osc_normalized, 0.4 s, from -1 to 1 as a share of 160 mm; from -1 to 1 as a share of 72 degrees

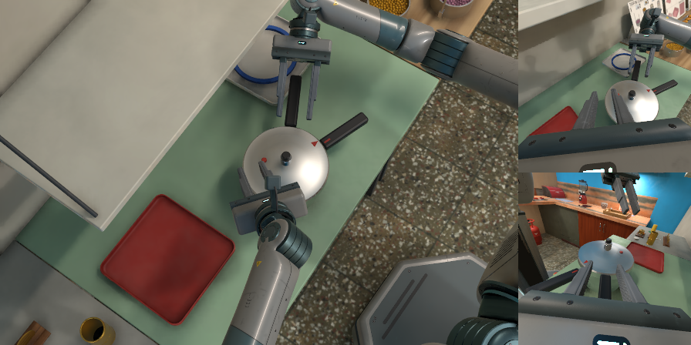R 638 -20 978, -46 81 -37, 87 49 0, 55. L 598 178 1075, 64 -46 -61, -58 -82 1, 32. Base. Camera 263 538 2251, 25 -29 -92, -79 -61 -3

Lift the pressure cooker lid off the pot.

[0.004, 0.002, -0.004, 0.005, -0.001, 0.006, 0.14, -0.003, 0.001, 0.001, 0.000, 0.000, 0.000, 0.50, 0.000, 0.000, 0.000]
